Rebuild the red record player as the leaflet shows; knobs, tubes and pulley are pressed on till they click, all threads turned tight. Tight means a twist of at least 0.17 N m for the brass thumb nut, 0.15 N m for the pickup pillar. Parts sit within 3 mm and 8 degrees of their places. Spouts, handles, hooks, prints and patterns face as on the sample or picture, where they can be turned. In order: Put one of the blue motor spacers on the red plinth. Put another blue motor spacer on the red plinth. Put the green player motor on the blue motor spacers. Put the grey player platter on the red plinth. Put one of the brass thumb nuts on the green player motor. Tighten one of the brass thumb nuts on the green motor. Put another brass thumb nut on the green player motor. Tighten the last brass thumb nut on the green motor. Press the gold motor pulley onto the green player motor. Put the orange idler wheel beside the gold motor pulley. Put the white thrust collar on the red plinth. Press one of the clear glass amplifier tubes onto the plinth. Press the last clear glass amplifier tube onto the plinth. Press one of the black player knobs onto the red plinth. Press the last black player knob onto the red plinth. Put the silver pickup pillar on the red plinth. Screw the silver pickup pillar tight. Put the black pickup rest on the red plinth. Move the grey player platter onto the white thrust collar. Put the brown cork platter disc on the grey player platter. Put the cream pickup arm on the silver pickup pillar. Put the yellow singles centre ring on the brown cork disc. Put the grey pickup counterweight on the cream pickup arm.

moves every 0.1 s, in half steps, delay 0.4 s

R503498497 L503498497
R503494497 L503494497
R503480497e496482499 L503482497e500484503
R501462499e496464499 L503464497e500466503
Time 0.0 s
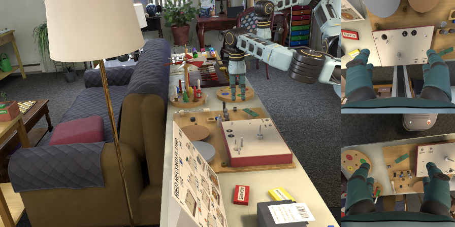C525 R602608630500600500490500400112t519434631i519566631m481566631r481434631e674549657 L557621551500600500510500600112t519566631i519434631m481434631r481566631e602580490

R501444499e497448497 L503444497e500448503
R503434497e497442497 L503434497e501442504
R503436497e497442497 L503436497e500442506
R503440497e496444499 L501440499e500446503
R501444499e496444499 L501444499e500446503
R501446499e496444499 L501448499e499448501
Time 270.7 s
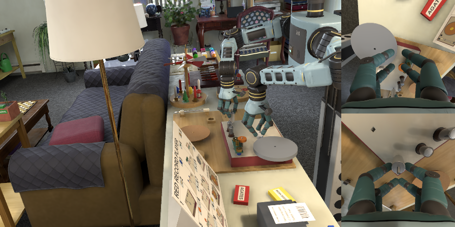C525 R553663591500600500435500424021t519482631i519519631m481507627r481495627e574593664 L570648516501600502404501474014t518515631i519485631m481485631r481514631e619575460

R501512501
hold
R501506501
R501500501
hold
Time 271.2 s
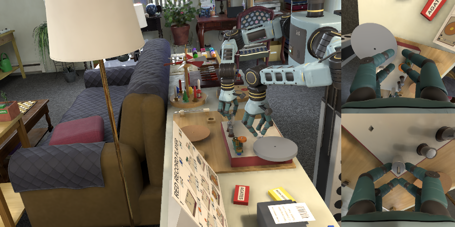C525 R553666591500600500435500424021t519482631i519519631m481507627r481495627e574594663 L570648516501600502404501474014t518515631i519485631m481485631r481514631e619575460

hold
hold
hold
R501500501
R501500501500504500500t500511496i500482494m500494498r500506497
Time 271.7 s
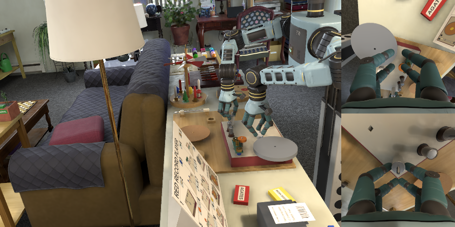C525 R553667591500600499436500424021t519482631i519519630m481507627r481495627e574594663 L570648516501600502404501474014t518515631i519485631m481485631r481514631e619575460

R506500506500538500500t500510497i500485495m500496499r500504499
R513500510500586500500t500508497i500487496m500498499r500502499
R520500511500626500500t500507498i500488497m500499500r500501500
R524500509500646500500t500506498i500490497m500501500r500499500
R526500505500652500500i500491497
R525500499500652500500m500501500r500499500
R525500494501654499500i500490497
R524500490501654499500t500508498i500488497m500498500r500502500
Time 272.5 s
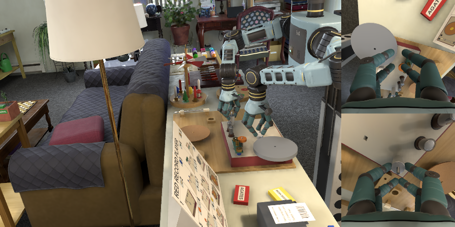C525 R555666592500600499413500451022t518481631i519519631m481508628r481494628e575595665 L570648516501600502404501474014t518515631i519485631m481485631r481514631e619575460

R521500484501654499500i500488496m500497499r500503499
R517500480500654500500
R512500479500654500500t501507498i500489497m500499500r500501500
R508500477500650500500t501505498i500491497m500501500r500500499
R504500482500614500500t500502499i500496499m500501500r500500499
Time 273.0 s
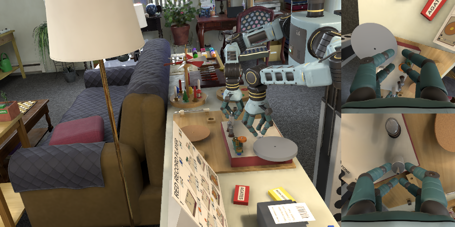C525 R559666592500600500415500553022t518481631i519519631m481509628r481493628e577600666 L570648517501600502404501474014t518515631i519485631m481485631r481514631e619575460

R501498490t500499500i500501500r500499500
R500496503500488500500t499497500i500502500m500502500r500497501
R500496514500420500500t500495500i500504500m500504500r500495501
R498498523500372500500m500504500
R495498526500350500500t500499500
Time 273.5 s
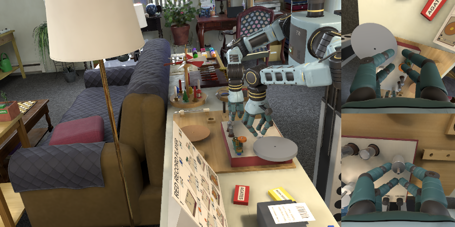C525 R562666588500600500502500600023t518481631i519520631m481509628r481494628e578606662 L570648516501600502404501474014t518515631i519485631m481485631r481514631e619575460

R489498523500344500500i500499500m500507502r500491502
R485498522500342500500m500509502r500490502
R482500516499342499500t501500500i500499500m500508502r500490502
R478500512499342499500m500506501
R476500505499340499500r500496501
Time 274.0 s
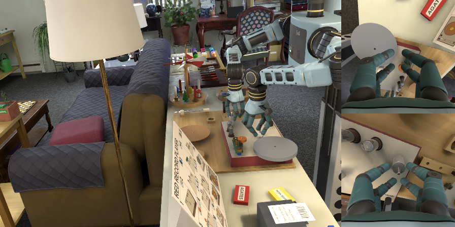C525 R561666589500600500467500594032t518477631i519524631m481512628r481489628e577603664 L570648516501600502404501474014t518515631i519485631m481485631r481514631e619575460

R476498499500340500500t500503501i500496500m500498501r500502501
R479498493499340501500t500504500i500495500r500504500
R480498489499344501500t500505500i500495500r500505500
R487500490500382500500t500502499i500498499r500502499
R493502496500434500500t500506498i500492497m500493497r500507497
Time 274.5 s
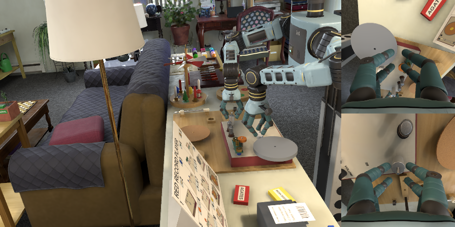C525 R557666593500600500400500502030t519477631i519523631m481522630r481478631e575597665 L570648516501600502404501474014t518515631i519485631m481485631r481514631e619575460

R501504504500512500500t500511496i500485494m500486494r500514494
R510502510500580500500t500513495i500481493m500483493r500517493
R517502514500628500500i500482493m500488495r500512495
R523502514500650500500t499513496i500481493e513528518
R526502508500658500500r500505498e514530517
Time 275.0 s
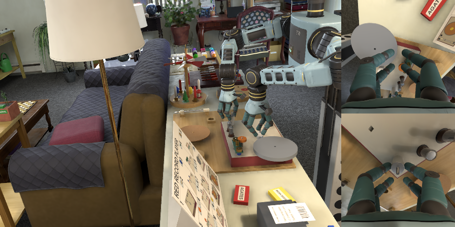C525 R553666591500600500439500421023t519480631i519519631m481518631r481483630e573593662 L570648516501600502404501474014t518515631i519485631m481485631r481514631e619575460

R527500504500658500500e513532510
R527500498501660501500e511532503
R527502492501658501500
R524502487500660500500
R519502483500658500500
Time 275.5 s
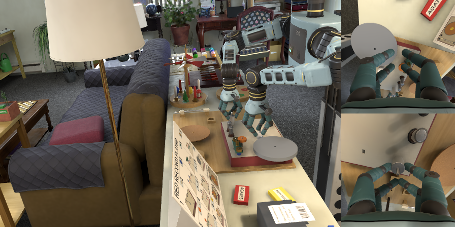C525 R556667592500600500401500485021t518481630i519518630m481507626r481494626e575597665 L570648516501600502404501474014t518515631i519485631m481485631r481514631e619575460

R515502478500660500500
R511502477500656500500
R507502481500618500500
R504502490500570500500
hold
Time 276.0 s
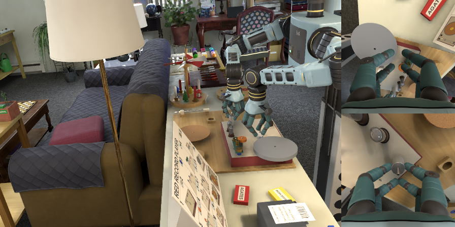C525 R560667591500600500443500582021t518482630i519519631m481507626r481494626e577603665 L570648516501600502404501474014t518515631i519485631m481485631r481514631e619575460

hold
Rt501511496i499482493m500496499r500504499
hold
R504500501t500507498i499489496m500497499r500503499
R504498501t499501499i500498499m500499499r500501499
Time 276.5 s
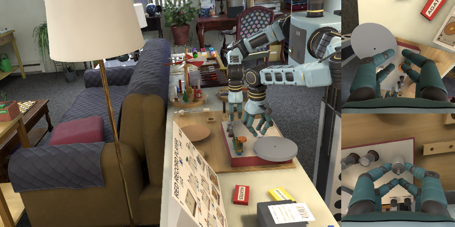C525 R561667587500600500514500599021t518482630i519519631m481507626r481494626e578607662 L570648516501600502404501474014t518515631i519485631m481485631r481514631e619575460

R504496504499480499500t499498500i500502500m500502500r500498500
R503496511499436499500t500496500i500503500m500504500r500496500
R500496520500388500500i500503500
R496498524500358500500t500498500
R491498524500346500500i500501500m500506502r500493502
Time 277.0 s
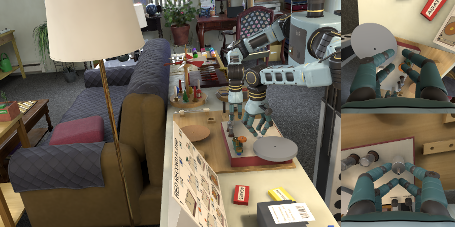C525 R561667587500600500515500599023t518481630i519520631m481507627r481494627e578608662 L570648516501600502404501474014t518515631i519485631m481485631r481514631e619575460

R485498522500342500500m500509503r500490503
R482498519500342500500m500509503r500489503
R479500513500342500500m500508502
R478498509500342500500t500499501m500505502r500495502
R476498502500340500500r500497501
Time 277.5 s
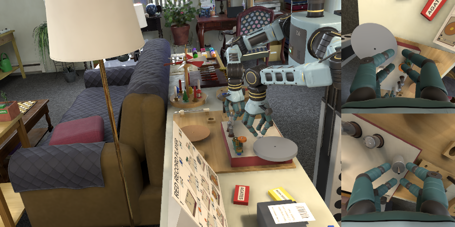C525 R561666590500600500457500590030t518478630i519523631m481511627r481490627e577603665 L570648516501600502404501474014t518515631i519485631m481485631r481514631e619575460

R476498496500340500500t500504500i500496500m500497501r500503501
R479498491500340500500t500505500
R483500489500360500500t500505500i500496500m500495500
R491502492500406500500t500501500i500499500m500499500r500501500
R499504499500470500500t500505498i500493498m500493498r500506498
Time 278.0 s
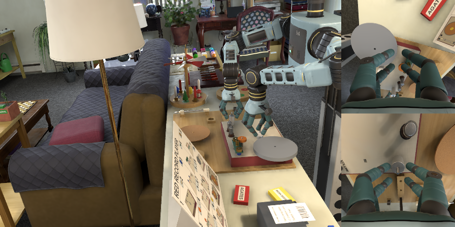C525 R556666593500600500400500491031t518477631i519524631m481522631r481478631e575596665 L570648516501600502404501474014t518515631i519485631m481485631r481514631e619575460

R507504507500548500500t500510496i500486495m500486495r500513495
R514502514500606500500t500513495i500482493m500482492r500518493
R520500514500642500500r500513494
R524500509500654500500t500513495i500481493m500492496r500509496
R526500505500658500500t501513496r500507497
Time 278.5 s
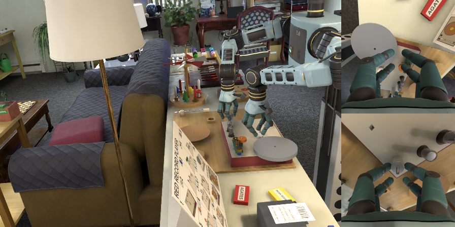C525 R553666591500600500439500421025t518479632i519520631m481518631r481482631e573593662 L570648516501600502404501474014t518515631i519485631m481485631r481514631e619575460

R528500499500660500500
R527500495500660500500i500482493e513534501
R525500488500660500500e513538496
R521500484500658500500t500511496i500483494m500495498r500505498
R517500480500658500500i500484494m500496498r500504498
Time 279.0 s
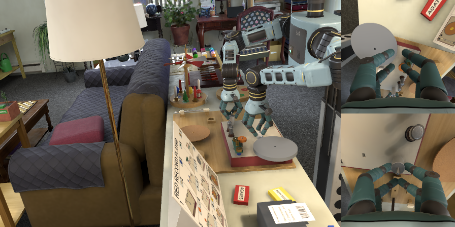C525 R557667593500600500400500496021t518481630i519518630m481506626r481494627e575597665 L570648516501600502404501474014t518515631i519485631m481485631r481514631e619575460

R511500477500658500500t500510497m500497499r500503499
R507500479500640500500t500506498i500490497m500498499r500502499
R504498484500596500500t500501500i500498500m500499500r500501500
R501496496500530500500t500498500i500501500m500501500r500498500
R503496508500454500500t500496500i500503500m500504500r500496500
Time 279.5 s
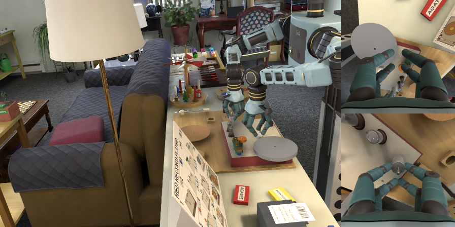C525 R561667590500600500452500588021t519482630i519519631m481506627r481494627e577604665 L570648516501600502404501474014t518515631i519485631m481485631r481514631e619575460

R500496520500394500500t500496500i500503500m500504500r500496500
R496498524500358500500t500498500
R491498524500344500500m500503501r500497501
R485498522500342500500i500499500m500508502r500492502
R482498519500342500500i500499500m500510503r500490503
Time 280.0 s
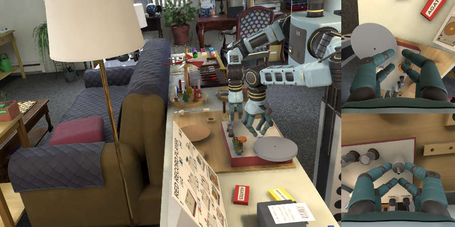C525 R561666588500600500504500600026t519480631i519522631m481508627r481492627e578607662 L570648516501600502404501474014t518515631i519485631m481485631r481514631e619575460

R479500513499342499500m500510503r500491503
R478500509499342499500t500499500r500494502
R476498502499342499500m500504501r500496501
R477498498500340500500t500504501i500495500m500496501r500504501
R479498491499340501500t500504500m500496500
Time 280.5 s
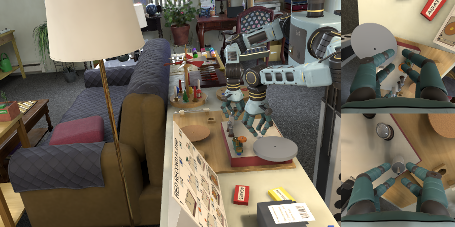C525 R559666592500600501416500554029t519477631i519523631m481516629r481484629e576600665 L570648516501600502404501474014t518515631i519485631m481485631r481514631e619575460

R483500489499360501500t500505500i500495500m500496500
R490502493500406500500i500495498m500496498r500504498
R499504499500470500500t500508497i500488495m500489496r500511495
R507504507500546500500t500513495i500482492m500483493r500517492
R516502512500606500500i500482493
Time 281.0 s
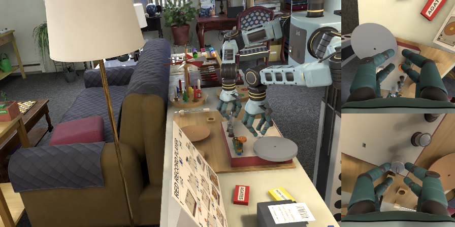C525 R554666592500600500414500449025t519479631i519520631m481519631r481481631e574595664 L570648516501600502404501474014t518515631i519485631m481485631r481514631e619575460

R522502515500642500500t500514495i500481493m500490496r500510496
R526500511500656500500
R527500507500658500500r500506498
R528500499501660501500t500513496
R527502492500660500500t500512496i500482493m500494498r500505498e513536498
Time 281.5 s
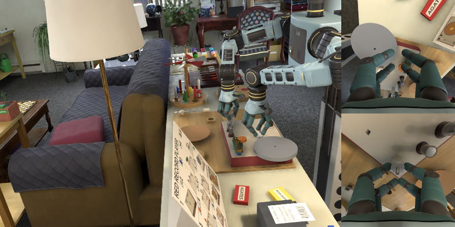C525 R553667591500600500429500429021t519481631i519518630m481507627r481494626e574594663 L570648516501600502404501474014t518515631i519485631m481485631r481514631e619575460

R525502488500660500500t500511496m500495498e513538493
R521502484500658500500i500483494m500496498r500504498e513540490
R517502480500658500500t500510497i500484495m500497499r500503499
R511502477500658500500t500509497i500485495m500498499r500502499
R507500479500640500500
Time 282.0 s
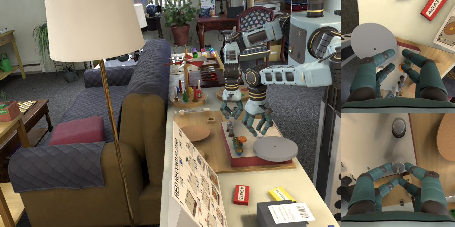C525 R558667593500600500404500529021t519481630i519518631m481506627r481494627e576599666 L570648516501600502404501474014t518515631i519485631m481485631r481514631e619575460

R504500484500596500500i500486495m500498499r500501499
hold
Rt500508498
Ri500485495r500503499
hold
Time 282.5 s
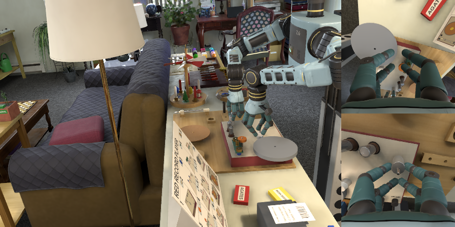C525 R561667588500600500493500600021t518481630i519519631m481507627r481494627e578606663 L570648516501600502404501474014t518515631i519485631m481485631r481514631e619575460

Ri500486496
Rt500503499i500494498m500499499r500501499
R503498500500496500500t500499500i500501500m500501500r500499500
R503496508500458500500t500497500i500503500m500503500r500497500
R502496516500410500500t500495500i500504500m500504501r500495501
R498498523499370499500t500496500m500504500r500496500
R493498524499350499500t500499500i500501500m500506501r500494501
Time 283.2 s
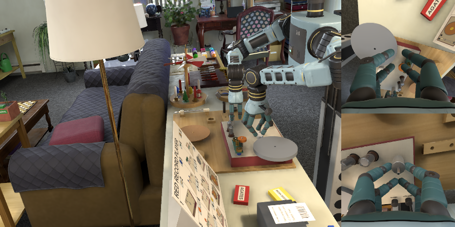C525 R561667587500600500515500599022t518481631i519520631m481507627r481493627e579608662 L570648516501600502404501474014t518515631i519485631m481485631r481514631e619575460

R488500524499344499500m500509502r500491502
R485498522500342500500i500499500m500509503r500491503
R479498516500342500500m500508502r500492502
R479498510500342500500t500499501r500495502
R476500505500342500500t500499500m500503501r500497501
